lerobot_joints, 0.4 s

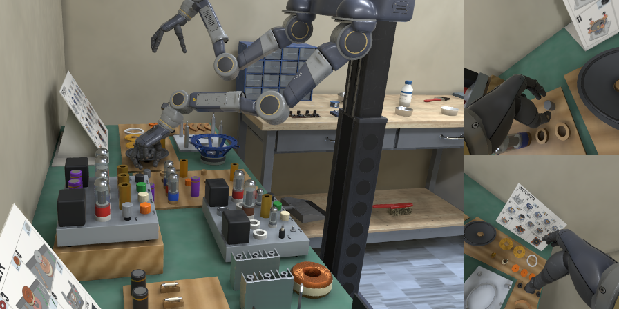R joints 11 63 24 89 -4 -115 -32, 541 -377 375, 0 0 -100, 100 0 0, 96, tips 15 -12 123, 21 106 124, 4 106 125, -13 107 122, -28 104 102. L joints -12 49 -33 39 -4 -57 52, 658 15 47, -1 0 -100, -98 -17 1, 35, tips 15 -22 124, 24 -72 125, 6 -72 125, -10 -40 66, -21 -39 60. Torso joints 694. Base. Camera 774 1481 595, -25 -91 -33, -97 25 6
{"right_j1.pos": 11.0, "right_j2.pos": 62.6, "right_j3.pos": 23.5, "right_j4.pos": 89.1, "right_j5.pos": -4.4, "right_j6.pos": -115.5, "right_j7.pos": -31.9, "right_grip.pos": 100, "right_thumb_x.pos": 15.0, "right_thumb_y.pos": -12.0, "right_thumb_z.pos": 123.1, "right_index_x.pos": 21.1, "right_index_y.pos": 105.6, "right_index_z.pos": 124.2, "right_middle_x.pos": 4.0, "right_middle_y.pos": 106.3, "right_middle_z.pos": 125.3, "right_ring_x.pos": -12.5, "right_ring_y.pos": 106.7, "right_ring_z.pos": 121.6, "right_little_x.pos": -28.1, "right_little_y.pos": 104.4, "right_little_z.pos": 102.2, "left_j1.pos": -11.8, "left_j2.pos": 48.6, "left_j3.pos": -33.2, "left_j4.pos": 38.7, "left_j5.pos": -4.0, "left_j6.pos": -57.2, "left_j7.pos": 52.1, "left_grip.pos": 37, "left_thumb_x.pos": 14.9, "left_thumb_y.pos": -21.8, "left_thumb_z.pos": 124.2, "left_index_x.pos": 23.8, "left_index_y.pos": -71.9, "left_index_z.pos": 125.3, "left_middle_x.pos": 6.5, "left_middle_y.pos": -71.9, "left_middle_z.pos": 124.9, "left_ring_x.pos": -9.9, "left_ring_y.pos": -40.0, "left_ring_z.pos": 65.9, "left_little_x.pos": -21.4, "left_little_y.pos": -39.1, "left_little_z.pos": 59.5, "t1.pos": 694.4, "forward.pos": 0.0, "left.pos": 0.0, "turn_left.pos": 0.0}

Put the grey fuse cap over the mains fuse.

{"right_j1.pos": 11.0, "right_j2.pos": 62.6, "right_j3.pos": 23.5, "right_j4.pos": 89.1, "right_j5.pos": -4.4, "right_j6.pos": -115.5, "right_j7.pos": -31.9, "right_grip.pos": 100, "right_thumb_x.pos": 14.9, "right_thumb_y.pos": -12.0, "right_thumb_z.pos": 123.1, "right_index_x.pos": 21.1, "right_index_y.pos": 105.6, "right_index_z.pos": 124.3, "right_middle_x.pos": 3.9, "right_middle_y.pos": 106.3, "right_middle_z.pos": 125.3, "right_ring_x.pos": -12.6, "right_ring_y.pos": 106.7, "right_ring_z.pos": 121.6, "right_little_x.pos": -28.2, "right_little_y.pos": 104.3, "right_little_z.pos": 102.2, "left_j1.pos": -13.3, "left_j2.pos": 49.0, "left_j3.pos": -33.1, "left_j4.pos": 32.9, "left_j5.pos": -4.8, "left_j6.pos": -52.5, "left_j7.pos": 53.9, "left_grip.pos": 26, "left_thumb_x.pos": 14.9, "left_thumb_y.pos": -27.4, "left_thumb_z.pos": 124.2, "left_index_x.pos": 23.8, "left_index_y.pos": -65.4, "left_index_z.pos": 125.3, "left_middle_x.pos": 6.5, "left_middle_y.pos": -66.1, "left_middle_z.pos": 124.9, "left_ring_x.pos": -9.9, "left_ring_y.pos": -39.9, "left_ring_z.pos": 65.8, "left_little_x.pos": -21.1, "left_little_y.pos": -39.2, "left_little_z.pos": 59.4, "t1.pos": 694.4, "forward.pos": 0.1, "left.pos": 0.0, "turn_left.pos": 0.0}
